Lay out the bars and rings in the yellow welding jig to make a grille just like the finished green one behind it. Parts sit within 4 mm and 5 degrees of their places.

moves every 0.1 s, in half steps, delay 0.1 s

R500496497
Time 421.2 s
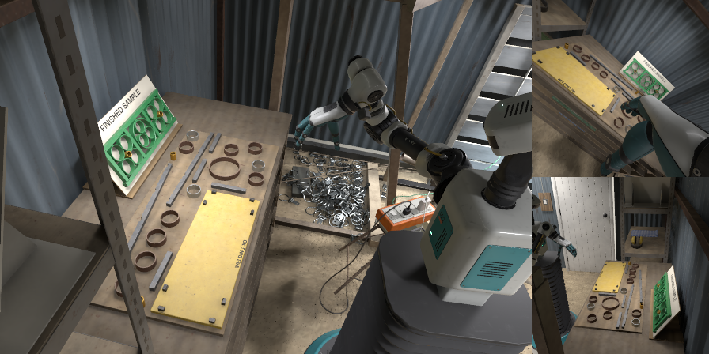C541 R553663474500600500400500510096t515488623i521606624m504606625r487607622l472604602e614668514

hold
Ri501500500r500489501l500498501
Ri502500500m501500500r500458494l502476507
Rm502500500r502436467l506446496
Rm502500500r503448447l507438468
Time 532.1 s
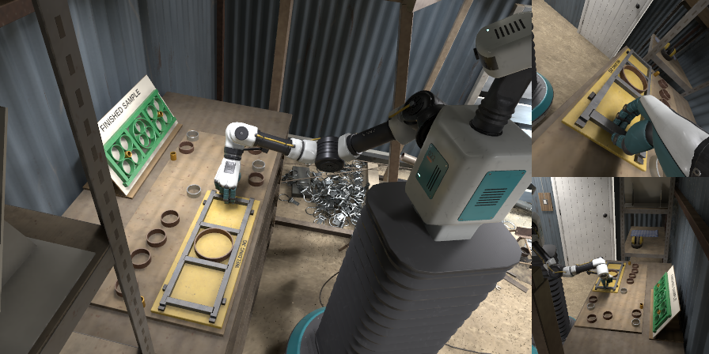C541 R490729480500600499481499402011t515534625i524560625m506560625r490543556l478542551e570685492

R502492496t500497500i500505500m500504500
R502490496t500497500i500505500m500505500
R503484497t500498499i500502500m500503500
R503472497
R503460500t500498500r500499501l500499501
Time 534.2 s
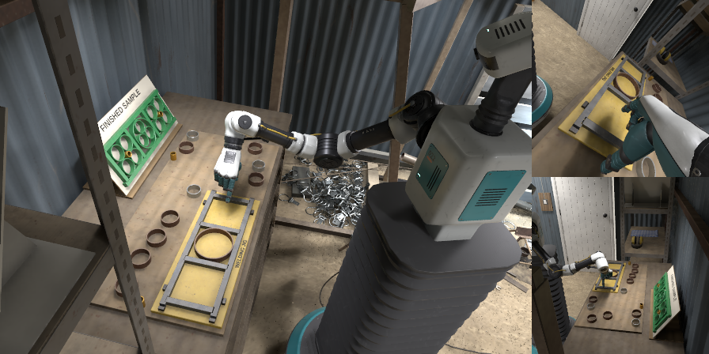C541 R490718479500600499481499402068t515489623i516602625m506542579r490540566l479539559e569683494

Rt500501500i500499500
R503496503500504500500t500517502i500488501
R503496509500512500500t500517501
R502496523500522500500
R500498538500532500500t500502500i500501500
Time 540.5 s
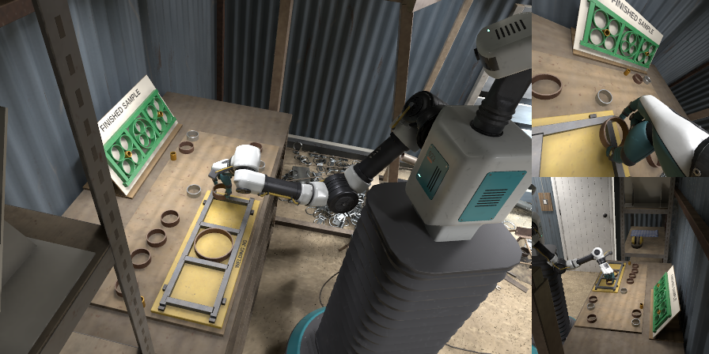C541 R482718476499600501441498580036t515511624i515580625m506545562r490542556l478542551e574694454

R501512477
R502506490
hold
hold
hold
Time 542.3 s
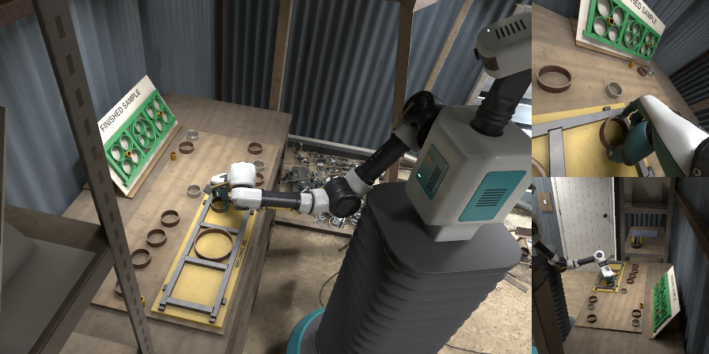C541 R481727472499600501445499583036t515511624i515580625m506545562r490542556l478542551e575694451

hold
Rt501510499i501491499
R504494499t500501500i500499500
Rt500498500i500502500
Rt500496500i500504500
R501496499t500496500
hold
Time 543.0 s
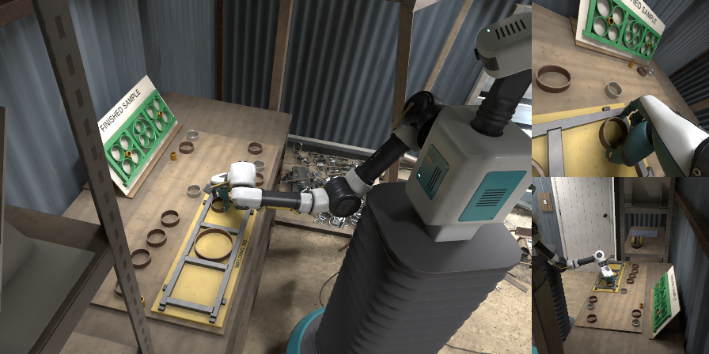C541 R481727472499600501445499583040t515508624i515582625m506545562r490542556l478542551e574694451

Rt500499500i500502500
R501494499i500501500
R503484500
R504472504
R509464519500502500500t500501500i500501500m500499504r500499502l500499501
R516466537500504500500t500499500i500503500m500498507r500499506l501498505
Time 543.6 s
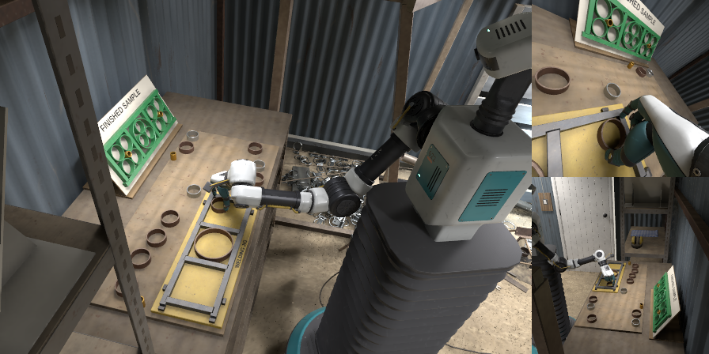C541 R481725472499600501445499583043t515506624i515585625m506545562r490542556l478542551e574693451

R524476563500506500500m500498508r500499505l500498504
R530488584500506500500m500500506l501499506
R535494596500508500500i500501500m500501505r500500502
R537496600500510500500r500500502l501499504
R537496600501512499500r500500502l500500502
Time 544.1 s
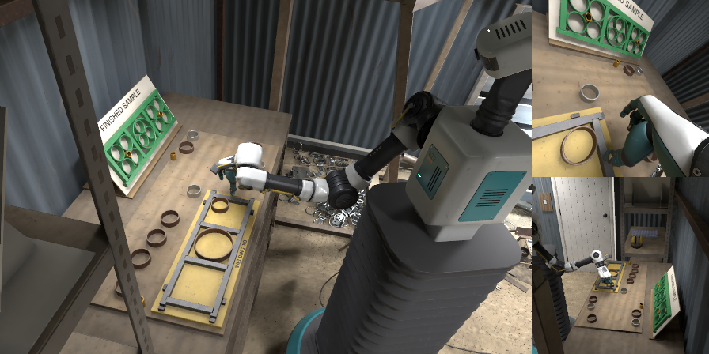C541 R487720489499600501449499586045t515506624i515588625m506543572r490541562l478540557e577696463

R537496600501512499500m500500501r500500502
R535496599500512500500r500500502l500500501
R537496600500512500500r500500502
R537496600501512501500
R537496600501512501500
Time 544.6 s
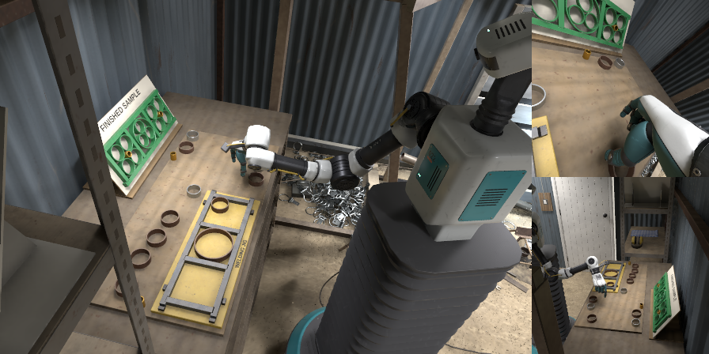C541 R495720514500600501458499591045t515505624i515588625m506543574r490541565l478539559e583696485

R537496600500510500500
R537496600500508500500
R535496599501508499500
R532496596
R530498587500506500500
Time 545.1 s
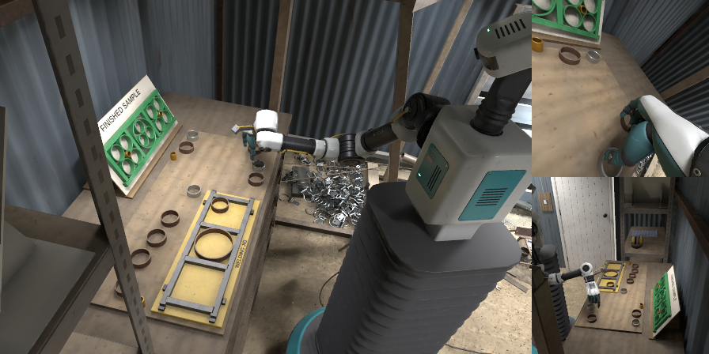C541 R504720539500600501465499594045t515505624i515588625m506543574r490541565l478539560e592689508

R527500576
R521508557
R517514542
R511516523
R505510511
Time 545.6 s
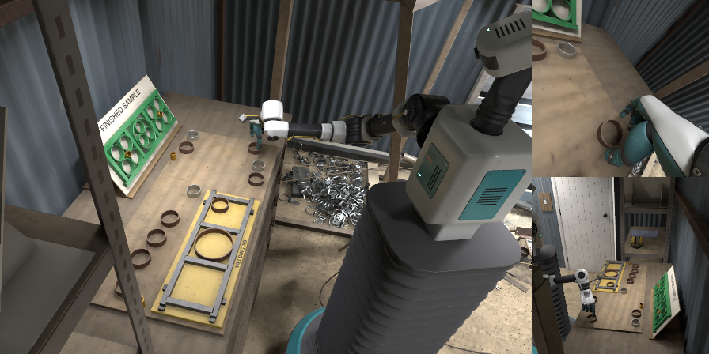C541 R509722557500600501468499595045t515505624i515588625m506543574r490541565l478539560e599680521

hold
R501500499501502499500
hold
R500496497
hold
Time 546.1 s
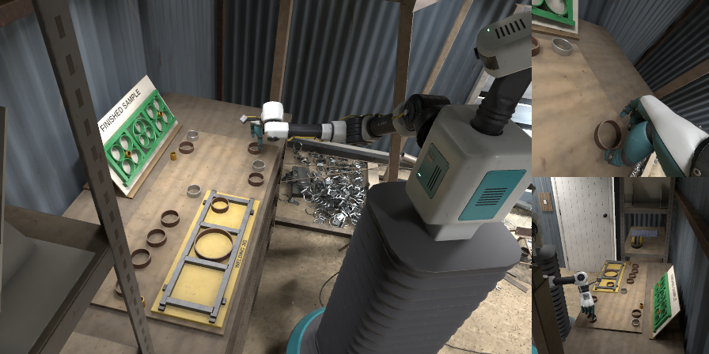C541 R510724559500600501469499595045t515505624i515588625m506543574r490541565l478539560e599680521

R500500497
R500508497500500503500
R500518497
R500526497
R500524497
R500516497
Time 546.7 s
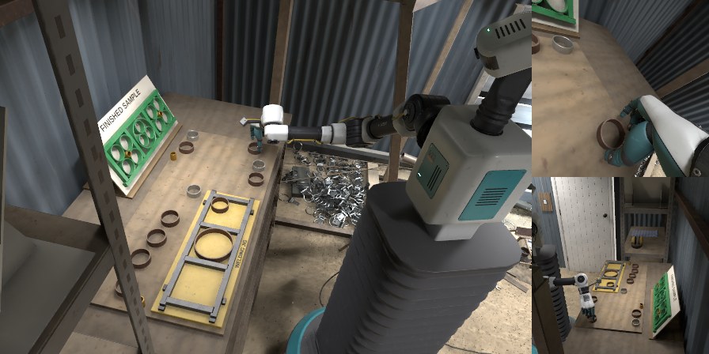C541 R510728558499600501469499595045t515505624i515588625m506543574r490541565l478539560e599682520

R501508499t500511500i500488500
R501502499
R501500499t500510500i500494500
Rt500502500
Rt500508499i501491499m500500497r500500498l501500498
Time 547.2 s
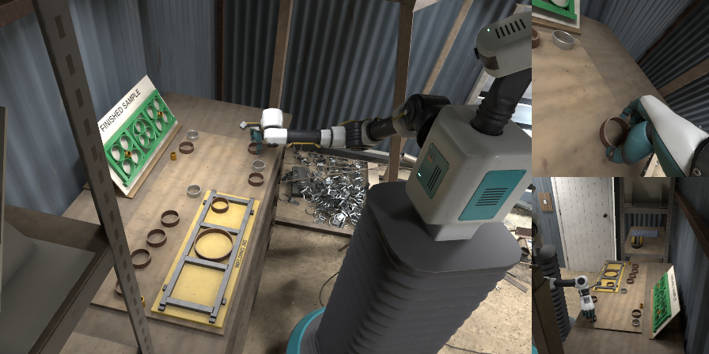C541 R510731558499600501469498595037t515511625i515582625m506543574r490541565l478539560e599683518

Rt501515498i502484498r500500497
Rm500500497l501501497
R500494494t501519498i502481498m500500497r500500497
R500482486500492500500m500500497r500500497l501500497
R498466472501484499500m500500497l500500498
R493444449501470499500m500500497r500500497l500500498
R488434423500456500500m500500497l500500498
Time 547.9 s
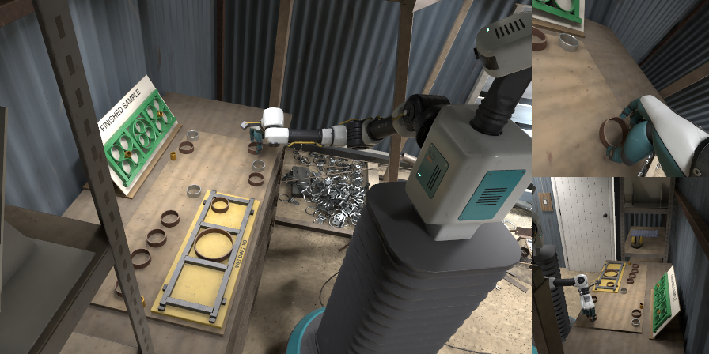C541 R510728556499600502464498593035t515512624i515581626m506544568r490540561l479540555e600682520

R486440403500446500500
R484458389500440500500m500500497r500501498l500501498
R482478385499440499500
R481490383499440499500
R478496383499440501500m500501499r500501499l500501499
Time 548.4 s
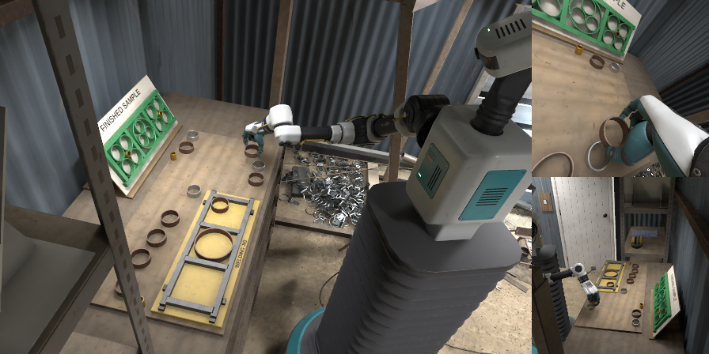C541 R506717533499600502428498569035t515512624i515581626m506544564r490541557l478540552e605682522

R479496385499440501500
R479496385500440500500
R481494386500440500500t502519498r500501499
R481498383500440500500
R481496383499440501500
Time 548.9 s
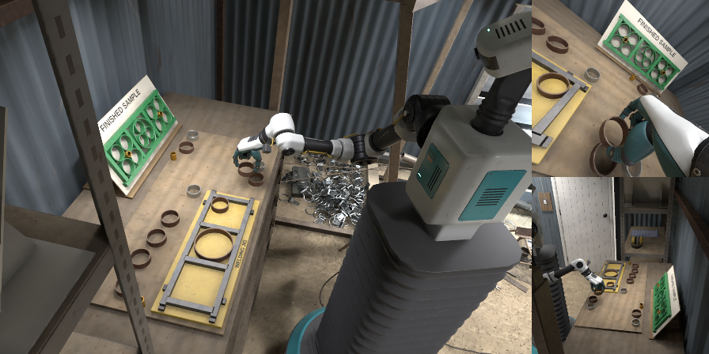C541 R501717505499600501403498525036t515512624i515581626m506545563r490542556l478541552e602692508

R481496383499440501500
R481496386500440500500
R481498386500440500500
R482496388500444500500
R483496395500452500500
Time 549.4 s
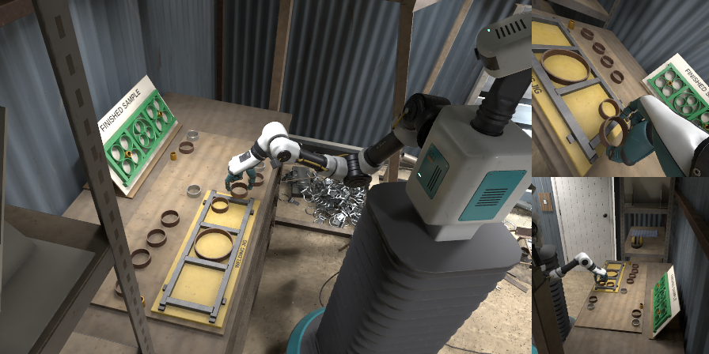C541 R496717477498600500403499474036t515512624i515581626m506545563r490543556l478541551e593699488

R486500409500460500500
R489508428500472500500
R493516446499482501500
R497516467
R499510484
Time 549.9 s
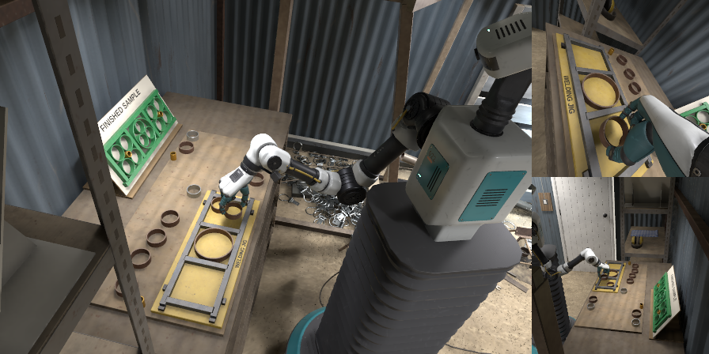C541 R492719457499600500416499446036t515512624i515581626m506545563r490543556l478541551e586700470

R500502494500500500500
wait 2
R503496497
hold
R501500499
R500506500
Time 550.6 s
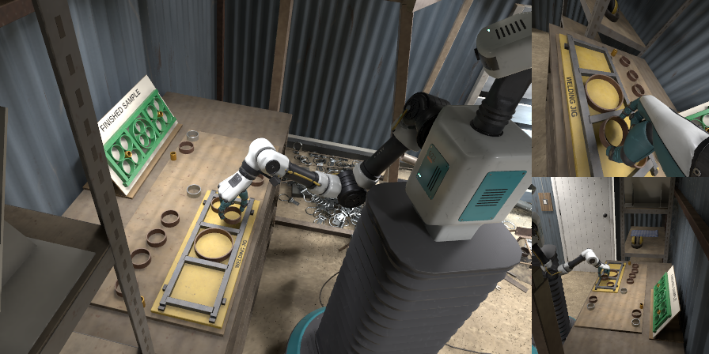C541 R492721455499600499416498445036t515512624i515581626m506545563r490543556l478541551e586700468

R500512500
R501516499
R504514496
R507512493
R507510493
